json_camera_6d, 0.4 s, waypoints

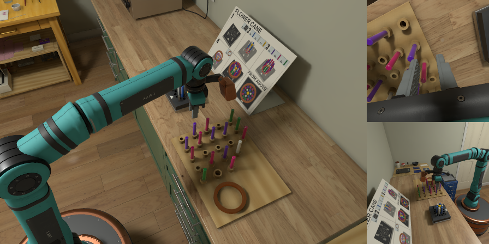R 37 -39 989, 0 64 77, -24 -75 62, 28. Camera 861, 0 -64 -77
{"arm": {"position": [0.037, -0.039, 0.989], "rotation": [-0.970, 0.183, -0.157, -0.241, -0.749, 0.617], "gripper": 0.028}}

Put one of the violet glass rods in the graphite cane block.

{"arm": {"position": [0.042, 0.001, 0.988], "rotation": [-0.970, 0.186, -0.154, -0.241, -0.745, 0.622], "gripper": 0.028}}
